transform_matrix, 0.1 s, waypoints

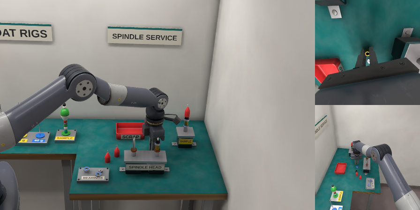R 688 156 20, -1 0 -100, -5 -100 0, 13. Base. Camera 186 -1042 921, 34 81 -48, 93 -36 6
matrix: 0.999 -0.046 -0.010 0.688 -0.046 -0.999 -0.002 0.156 -0.010 0.002 -1.000 0.020; gripper: 0.013
base: 0.000 0.000 0.000

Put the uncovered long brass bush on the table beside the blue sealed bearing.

matrix: 0.999 -0.046 -0.011 0.688 -0.046 -0.999 0.000 0.155 -0.011 0.001 -1.000 0.017; gripper: 0.000
base: 0.001 0.000 0.001
